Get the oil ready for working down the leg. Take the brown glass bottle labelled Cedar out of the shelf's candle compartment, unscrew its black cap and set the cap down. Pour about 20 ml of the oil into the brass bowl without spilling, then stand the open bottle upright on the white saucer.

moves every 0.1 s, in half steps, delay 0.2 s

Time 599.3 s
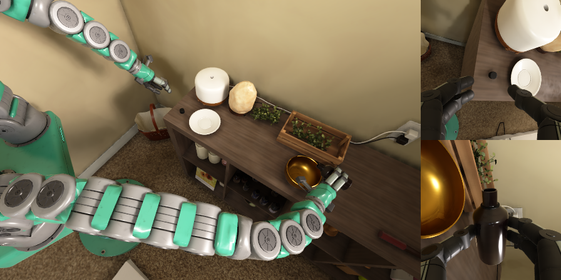C560 R599659305570527566526404512039t500472645i512528646m488528646e491616261 L442653404547588511581463454049t500534646i512467647m488467647e374544376

hold
hold
hold
hold
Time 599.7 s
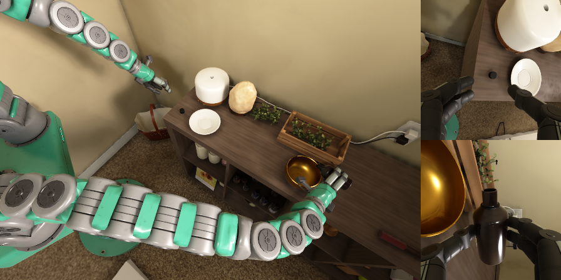C560 R599659305570527566524404513039t500472645i512528646m488528646e491616261 L442653404547588511581463454049t500534646i512467647m488467647e374544376

R500500500498500499500
hold
hold
hold
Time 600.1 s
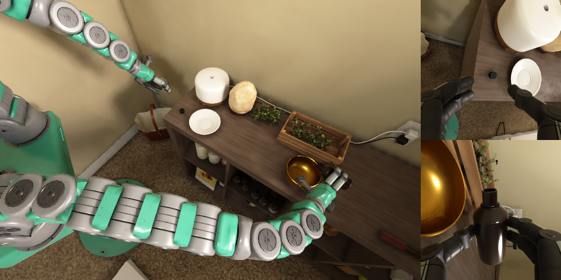C560 R599659305570527566524404514039t500472645i512528646m488528646e491616261 L442653404547588511581463454049t500534646i512467647m488467647e374544376

R500498500
hold
hold
R500500500498498499500
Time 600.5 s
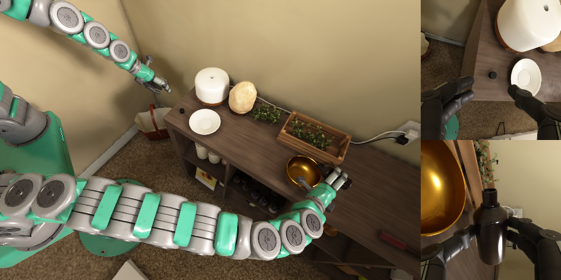C560 R599659305570527566524404514039t500472645i512528646m488528646e491616261 L442653404547588511581463454049t500534646i512467647m488467647e374544376

R500500500497498497500
hold
hold
hold
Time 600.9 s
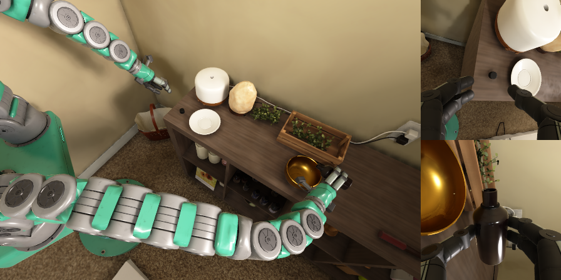C560 R599659305570527566522404516039t500472645i512528646m488528646e491616261 L442653404547588511581463454049t500534646i512467647m488467647e374544376

hold
hold
hold
R500500500498500499500
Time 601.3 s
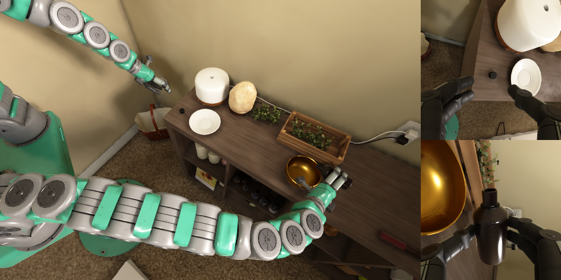C560 R599659305570527566522404516039t500472645i512528646m488528646e491616261 L442653404547588511581463454049t500534646i512467647m488467647e374544376

R500500500497500497500
hold
hold
hold
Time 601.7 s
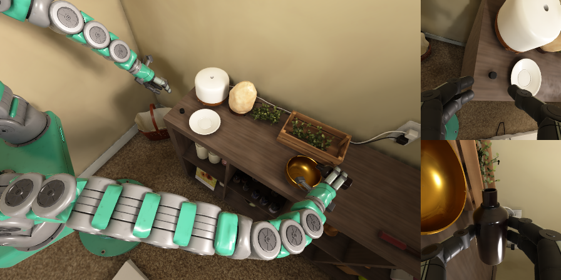C560 R599659305570527566521404517039t500472645i512528646m488528646e491616261 L442653404547588511581463454049t500534646i512467647m488467647e374544376

hold
hold
R500498500498498499500
hold
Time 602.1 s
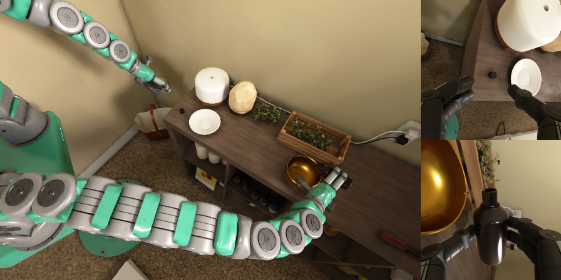C560 R599659305571527566521404517039t500472645i512528646m488528646e491616261 L442653404547588511581463454049t500534646i512467647m488467647e374544376

R501500502495498497500
R501500502494498493500
R502498501494498493500
R502498499495498495500
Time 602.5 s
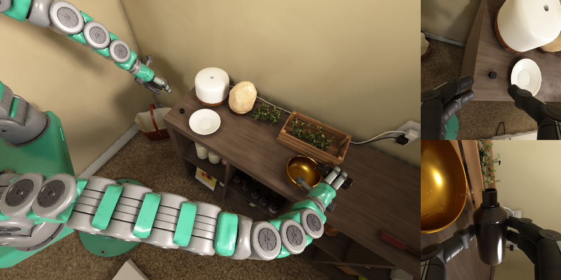C560 R599659305570528566520404519039t500472645i512528646m488528646e491616261 L442653404547588511581463454049t500534646i512467647m488467647e374544376

R500498500495498495500
hold
hold
hold
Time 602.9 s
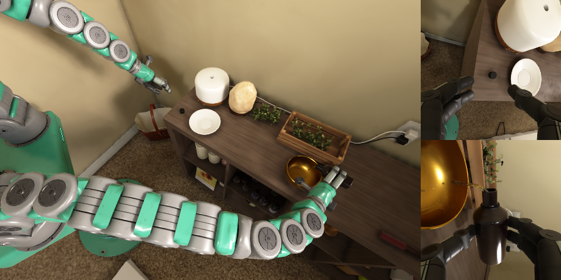C560 R599659305570527566515404524039t500472645i512528646m488528646e491616261 L442653404547588511581463454049t500534646i512467647m488467647e374544376

R500500500
hold
hold
hold
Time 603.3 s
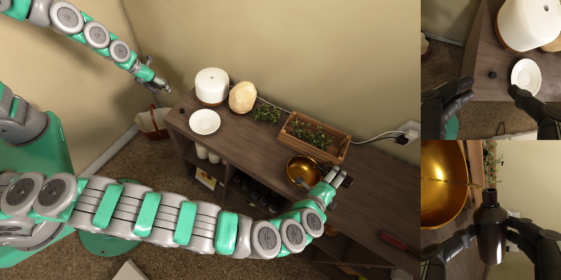C560 R599659305570527566515404524039t500472645i512528646m488528646e491616261 L442653404547588511581463454049t500534646i512467647m488467647e374544376

hold
hold
hold
hold
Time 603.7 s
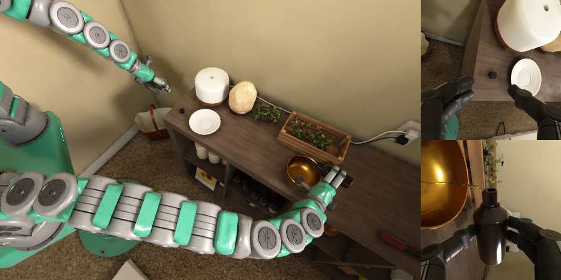C560 R599659305570527566515404524039t500472645i512528646m488528646e491616261 L442653404547588511581463454049t500534646i512467647m488467647e374544376

hold
hold
hold
hold
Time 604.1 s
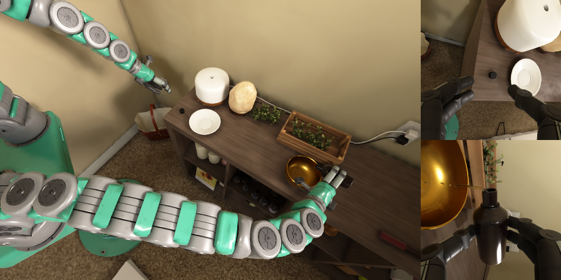C560 R599659305570527566515404524039t500472645i512528646m488528646e491616261 L442653404547588511581463454049t500534646i512467647m488467647e374544376

hold
hold
hold
hold
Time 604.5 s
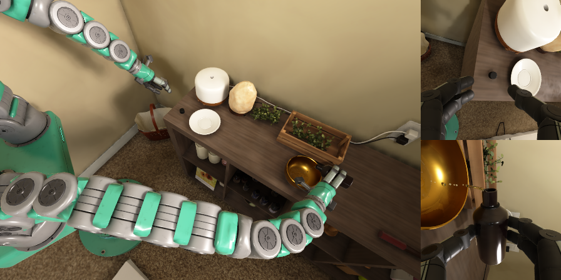C560 R599659305570527566515404524039t500472645i512528646m488528646e491616261 L442653404547588511581463454049t500534646i512467647m488467647e374544376

hold
hold
hold
hold
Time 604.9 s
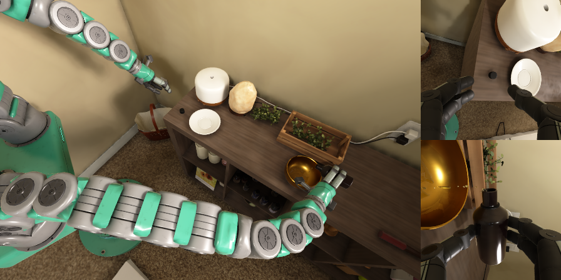C560 R599659305570527566515404524039t500472645i512528646m488528646e491616261 L442653404547588511581463454049t500534646i512467647m488467647e374544376

hold
hold
hold
hold
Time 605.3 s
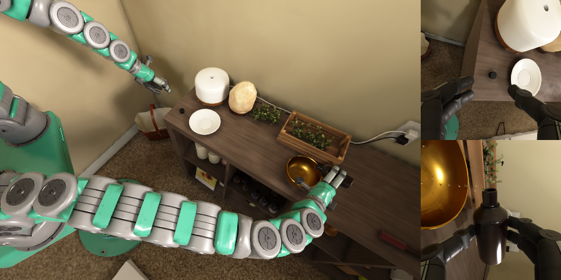C560 R599659305570527566515404524039t500472645i512528646m488528646e491616261 L442653404547588511581463454049t500534646i512467647m488467647e374544376

hold
hold
hold
hold
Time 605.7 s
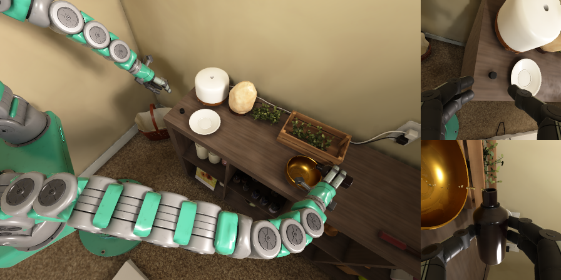C560 R599659305570527566515404524039t500472645i512528646m488528646e491616261 L442653404547588511581463454049t500534646i512467647m488467647e374544376

hold
hold
hold
hold
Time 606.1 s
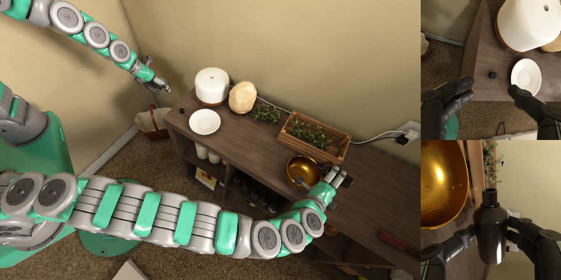C560 R599659305570527566515404524039t500472645i512528646m488528646e491616261 L442653404547588511581463454049t500534646i512467647m488467647e374544376

hold
hold
hold
hold
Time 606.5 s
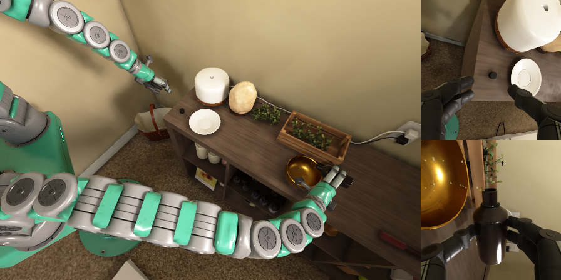C560 R599659305570527566515404524039t500472645i512528646m488528646e491616261 L442653404547588511581463454049t500534646i512467647m488467647e374544376

hold
hold
hold
hold
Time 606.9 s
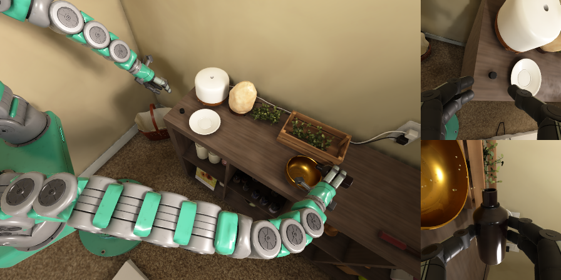C560 R599659305570527566515404524039t500472645i512528646m488528646e491616261 L442653404547588511581463454049t500534646i512467647m488467647e374544376

hold
hold
hold
hold
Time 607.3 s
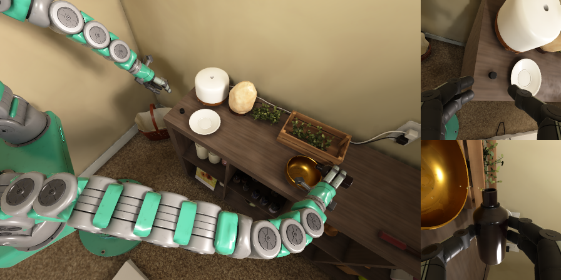C560 R599659305570527566515404524039t500472645i512528646m488528646e491616261 L442653404547588511581463454049t500534646i512467647m488467647e374544376

hold
hold
hold
hold
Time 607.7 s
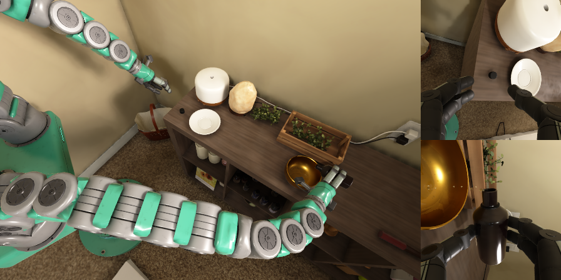C560 R599659305570527566515404524039t500472645i512528646m488528646e491616261 L442653404547588511581463454049t500534646i512467647m488467647e374544376

hold
hold
hold
hold
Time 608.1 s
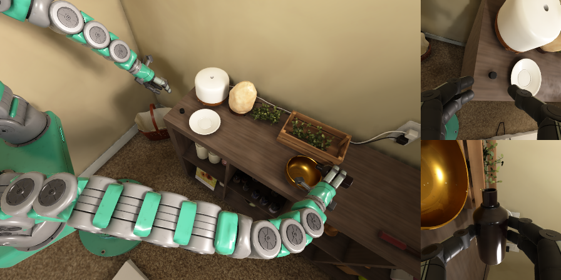C560 R599659305570527566515404524039t500472645i512528646m488528646e491616261 L442653404547588511581463454049t500534646i512467647m488467647e374544376

hold
hold
hold
hold
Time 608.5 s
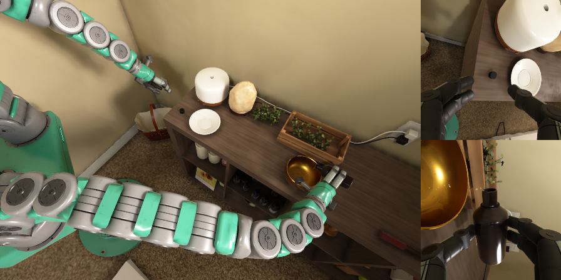C560 R599659305570527566515404524039t500472645i512528646m488528646e491616261 L442653404547588511581463454049t500534646i512467647m488467647e374544376

hold
hold
hold
hold
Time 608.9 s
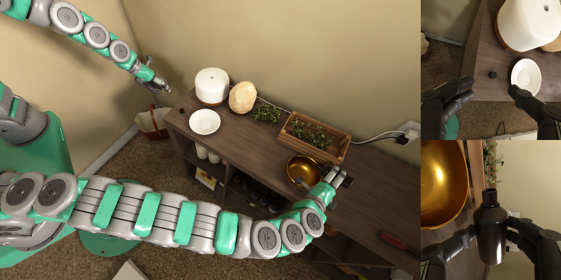C560 R599659305570527566515404524039t500472645i512528646m488528646e491616261 L442653404547588511581463454049t500534646i512467647m488467647e374544376

R500500500502500501500
R499500498505502505500
R499500498511504511500
R498500499516506514500
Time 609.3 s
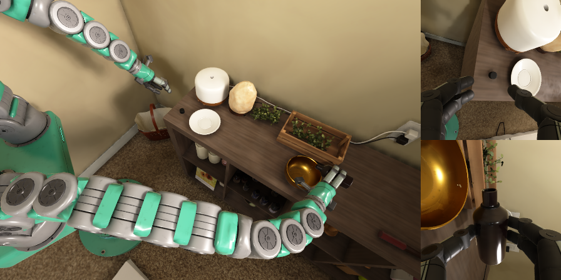C560 R599659305570527566515404523039t500472645i512528646m488528646e491616261 L442653404547588511581463454049t500534646i512467647m488467647e374544376

R497500497517508516500
R498500499517506516500
R498498499514504513500
R498498501508504508500
